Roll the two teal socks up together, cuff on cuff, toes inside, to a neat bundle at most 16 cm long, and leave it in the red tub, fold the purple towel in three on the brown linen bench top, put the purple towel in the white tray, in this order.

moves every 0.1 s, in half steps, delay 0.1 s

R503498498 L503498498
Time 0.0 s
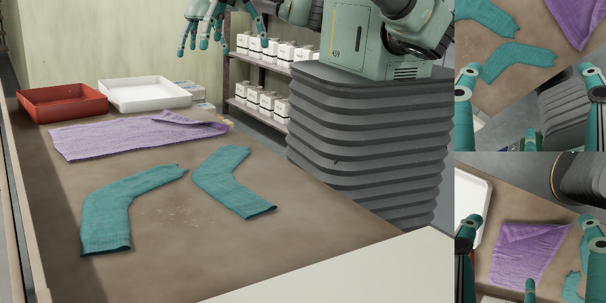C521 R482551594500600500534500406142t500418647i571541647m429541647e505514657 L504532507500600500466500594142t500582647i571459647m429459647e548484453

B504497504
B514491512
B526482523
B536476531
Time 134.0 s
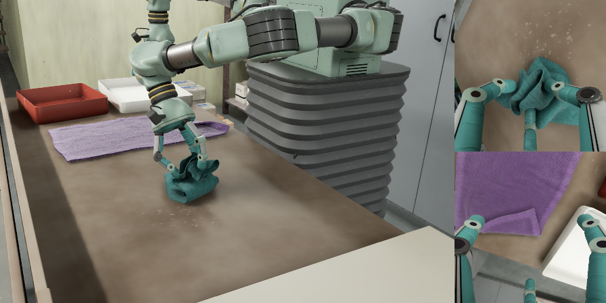C521 R451569589500600499463501593142t500420647i571541646m429541646e466504658 L485593465537587466410525464052t500534646i529483646m470483647e524522455

L505496497525500529500
Re497500495 L505494497525500529500e561536450
L505494497525500529500
L504496495527500528500
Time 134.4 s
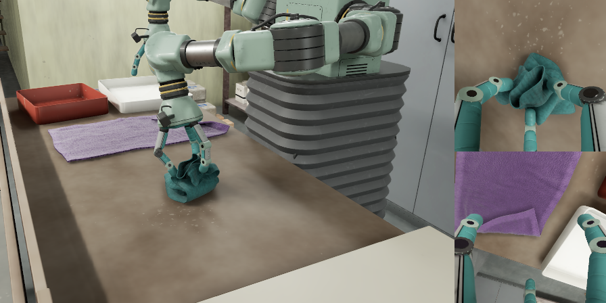C521 R451569589500600499463501593142t500418647i571541646m429541646e466504658 L485592465520596481406513468056t500536647i531482646m469482646e536527444

L504498495527498528500
L503498498527500528500
L503496498525500529500
R502498496 L501496502524500527500
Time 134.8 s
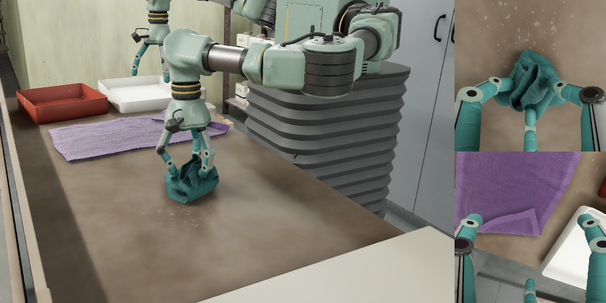C521 R451569589500600499463501593142t500418647i571541646m429541646e466504658 L485592465502600498405502469056t500536647i531482646m469482646e548534437

R508498476500498500500 L488498515516498518500
R515500448500494500500 L469500534508500509500
R520502419500490500500 L445500556
R523504398500488500500 L434494568500504500500
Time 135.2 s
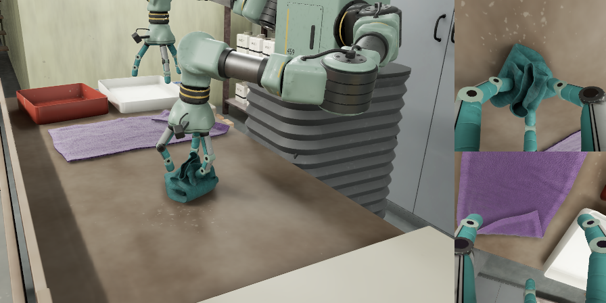C521 R453569585500600499461501592142t500418647i571541646m429541646e464503654 L482592468489599509406493468056t500536647i531482646m469482646e553539435

R526506387500488500500 L445458559497510499500
R531504384500486500500 L467422535496518500500
R532504383498486501500 L507408493493526500500
R532502383498486501500 L539424457492532498500
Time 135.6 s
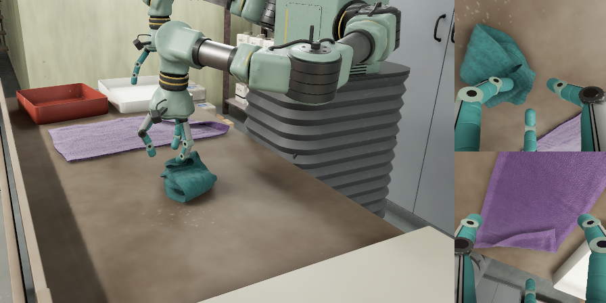C521 R456571565500600500454500589142t500418647i571541646m429541646e457502635 L471586478490599509404493474056t500536647i531482646m469482646e540534441

R530504382498488501500 L563452427493532497500
R529504380500486500500 L572476415496530498500
R529506380500486500500 L576490410496526498500
R530506382500486500500 L576494410496526498500
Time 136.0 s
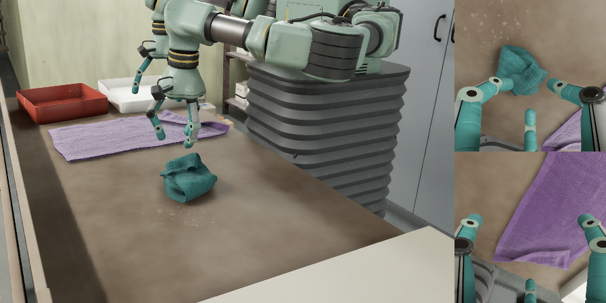C521 R462572543500600500447500585142t500418647i571541646m429541646e454502612 L480576467493600506400493494056t500536647i531482646m469482646e549525436

R529504385498486501500 L576494410495526496500
R527504386498486501500 L577492412495526496500
R527504386498486501500 L575492413493526497500
R527504386498488501500 L575494413495526496500
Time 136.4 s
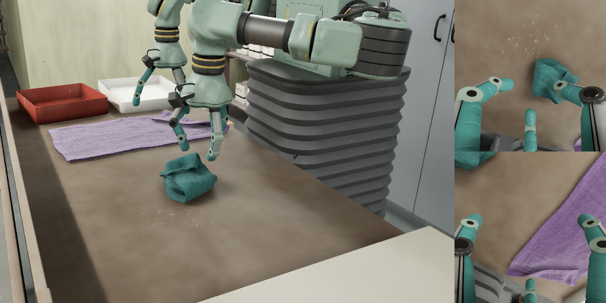C521 R467573521500600501439500579142t500418647i571541646m429541646e457503590 L494575450495600505401495510056t500536647i531482646m469482646e565522429

R527504386498488501500 L574494411495526496500
R527504386498488501500 L573494414495526496500
R527504389500486500500 L567492422496524498500
R526504391500486500500 L559492432496520498500
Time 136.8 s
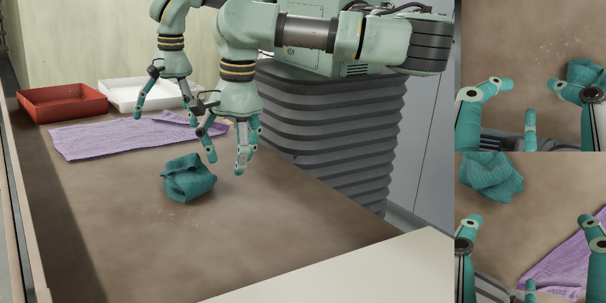C521 R472574499500600501433499574142t500418647i571541646m429541646e466505568 L508575433498600502404497527056t500536647i531482646m469482646e580520426

R525504404498488501500 L547494447496516498500
R520502419498490501500 L537494460496512498500
R515500438498494501500 L521496477
R511500453498494501500
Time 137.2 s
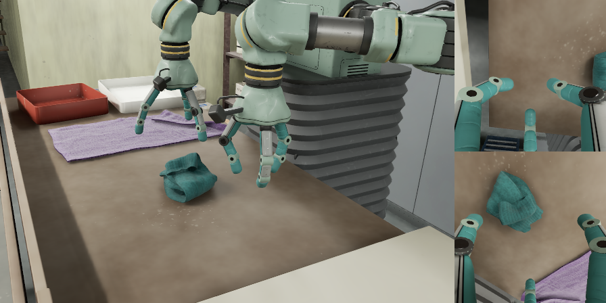C521 R476575480500600501427499569142t500418647i571541646m429541646e479508550 L518574421499600501407499538056t500536647i531482646m469482646e589519425

R507498474 L501496502500502500500
R504498491
hold
hold
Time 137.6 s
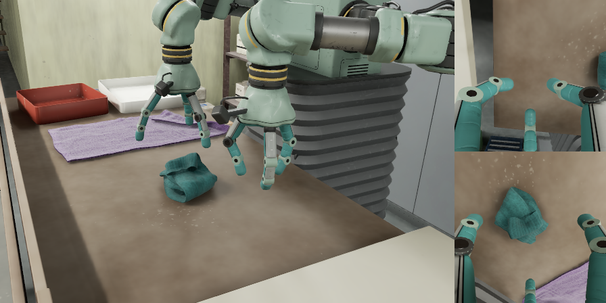C521 R478576473500600501425499567142t500418647i571541646m429541646e486511543 L519574420499600501408499539056t500536647i531482646m469482646e589519425

hold
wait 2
R502498506 L500496504
R499498510
L499496506
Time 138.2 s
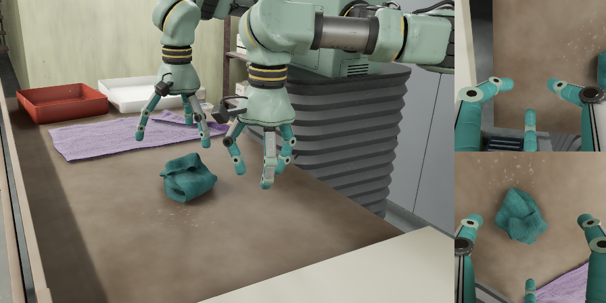C521 R478576473500600500425499567142t500418647i571541646m429541646e486511543 L519574420499600501408499539056t500536647i531482646m469482646e589519425

hold
L500496504
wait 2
R501508509499510498500
R497520514499520498500
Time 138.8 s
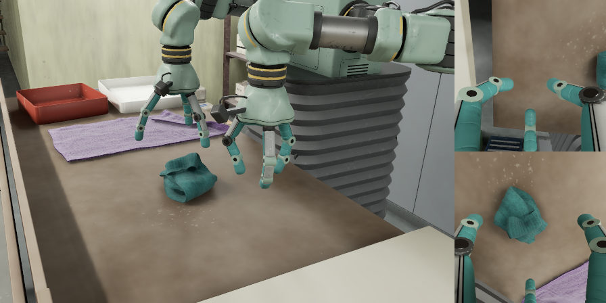C521 R477576473500600500425499567142t500418647i571541646m429541646e485511544 L518574420499600501408499539056t500536647i531482646m469482646e589519425

R493532519500532500500
R491540520500536500500
R489546521500540500500
R491550520499540498500
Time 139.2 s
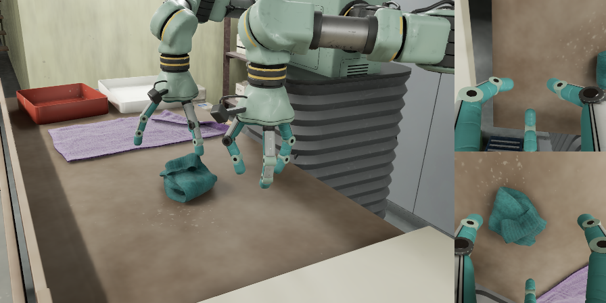C521 R476581475500600500438500578142t500418647i571541646m429541646e482513546 L518574421499600501408499539056t500536647i531482646m469482646e589519425

R493558519498534501500
R495562518498526501500
R497558514
R499544513
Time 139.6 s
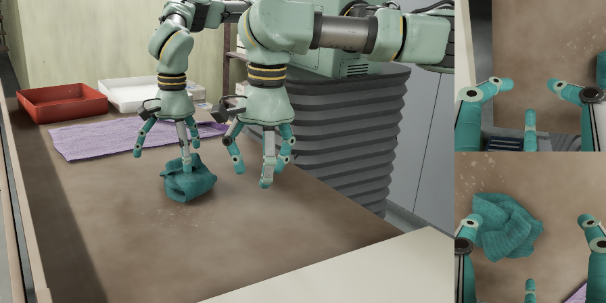C521 R474592478500600500457500590142t500418647i571541646m429541646e478520548 L518574420499600501408499539056t500536647i531482646m469482646e589519425

R499524517
R498506527500500500500
R496496535
R496490538
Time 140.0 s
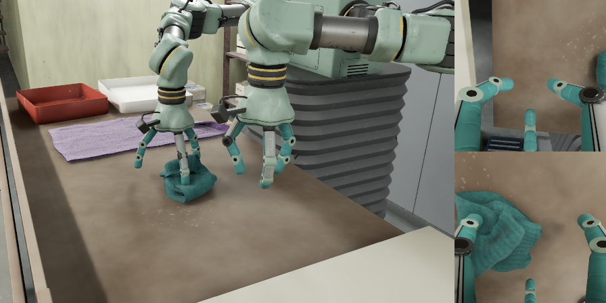C521 R474599481500600500459500591142t500418647i571541646m429541646e476524550 L518574420499600501408499539056t500536647i531482646m469482646e589519425

R497486537
R496484535
R497482533
R497482533
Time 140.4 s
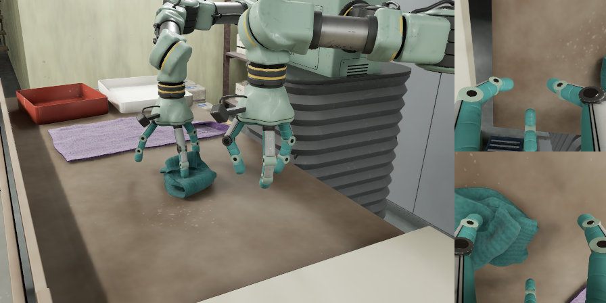C521 R473597487500600500459500591142t500418647i571541646m429541646e471521556 L518574421499600501408499539056t500536647i531482646m469482646e589519425

R495482534
R496484535
R495488536
R497490537
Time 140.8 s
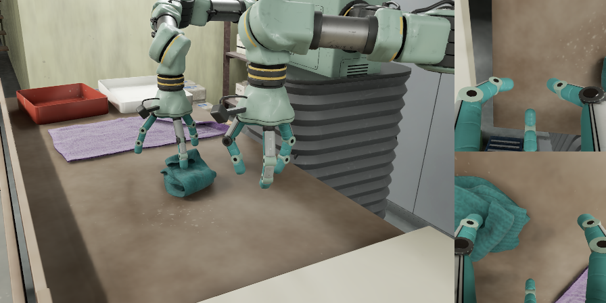C521 R472594493500600500459500591142t500418647i571541646m429541646e467518562 L518574420499600501408499539056t500536647i531482646m469482646e589519425

R497494537
R496494538
R495496536
R495496536
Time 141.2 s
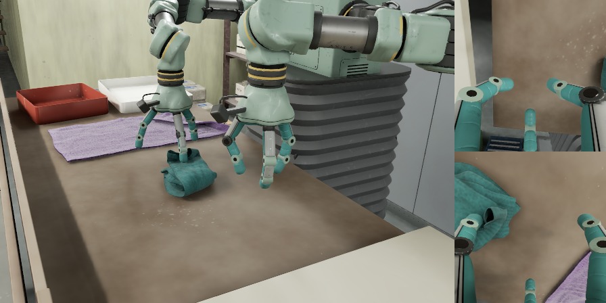C521 R471593499500600500459500591142t500418647i571541646m429541646e464517568 L518574421499600501408499539056t500536647i531482646m469482646e589519425

R497498537
R496494535
R498474530500494500500
R499452517500486500500
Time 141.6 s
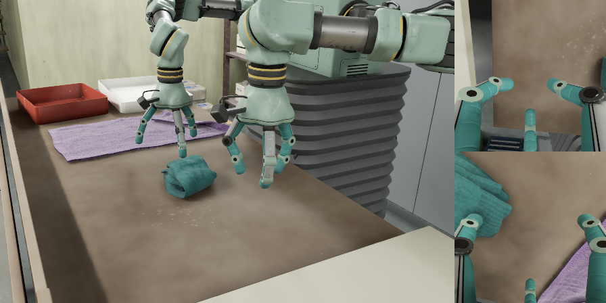C521 R470593506500600500459500591142t500418647i571541646m429541646e461516574 L518574420499600501408499539056t500536647i531482646m469482646e589519425

R506440487500478500500
R514444455500472500500
R521460428500472500500
R524474414500474500500
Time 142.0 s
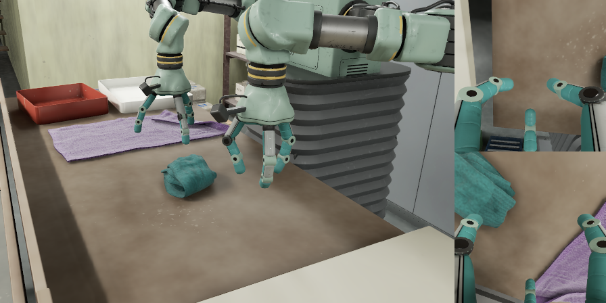C521 R470584504500600500448500585142t500418647i571541646m429541646e462509573 L518574421499600500408499539056t500536647i531482646m469482646e589519425

R523484410500476500500
R524486411500476500500
R523488417500476500500
R521490425498478501500
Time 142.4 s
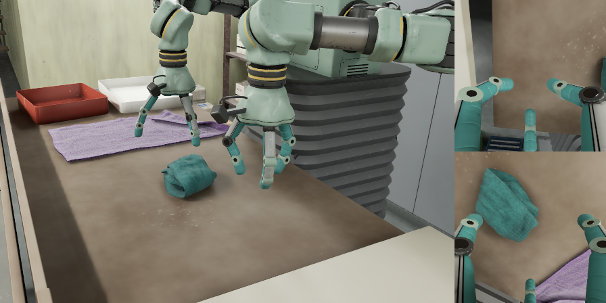C521 R475580487500600500435500576142t500418647i571541646m429541646e472509557 L518574420499600501408499539056t500536647i531482646m469482646e589519425

R515492438498484501500
R513492454498488501500
R508494476
R505496492
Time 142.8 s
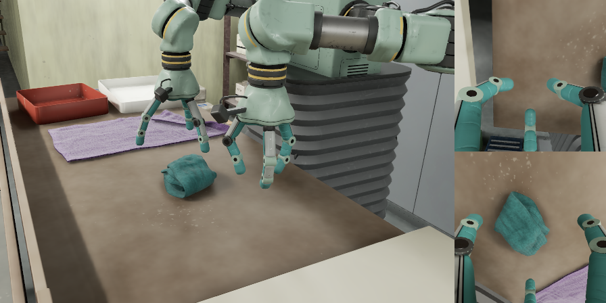C521 R478579474500600500426500568142t500418647i571541646m429541646e484511545 L518574420499600501408499539056t500536647i531482646m469482646e589519425

hold
hold
hold
R509520514500506500500
